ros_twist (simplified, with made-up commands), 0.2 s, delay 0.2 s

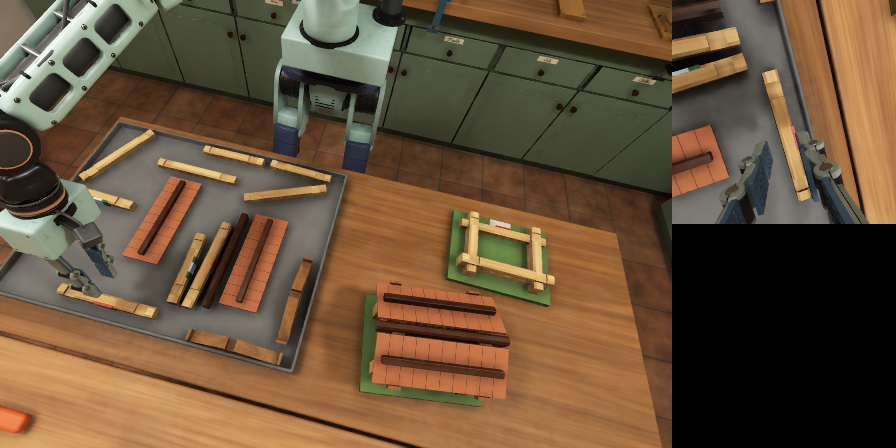R 736 -228 101, 21 0 -98, 98 0 21, 29. Base. Camera 847 174 671, -49 -5 -87, -23 97 8

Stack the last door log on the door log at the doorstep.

twist: {linear: {x: 0.012, y: -0.003, z: -0.046}, angular: {x: 0.00, y: 0.00, z: 0.00}}
gripper: {position: 0.029}
cmd_vel: {linear: {x: 0.000, y: 0.000}, angular: {z: 0.00}}
